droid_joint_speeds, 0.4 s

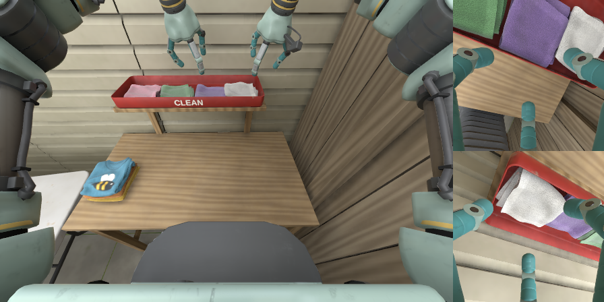R joints 119 18 -99 58 -107 101 99, 666 -119 517, 36 11 -93, -3 99 11, 82, tips 0 -49 146, 42 24 147, -43 25 146. L joints 120 16 -101 57 -104 99 -21, 668 106 522, 37 -13 -92, 77 -51 38, 81, tips 0 49 147, 42 -24 147, -42 -24 147. Torso joints 427. Base. Head 0 48. Camera 107 0 700, 66 0 -75, 0 -100 0

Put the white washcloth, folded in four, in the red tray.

[0.03, 0.02, 0.01, 0.08, 0.00, 0.01, 0.06, 0.33, 0.000, -0.013, 0.000, 0.014, 0.009, 0.000, -0.011, 0.007, 0.000, 0.04, 0.18, 0.01, 0.25, -0.03, -0.05, 0.09, 0.33, 0.000, 0.015, 0.000, 0.012, -0.007, 0.000, -0.012, -0.007, 0.000, 0.000, 0.000, 0.000, 0.000, 0.00, 0.00]
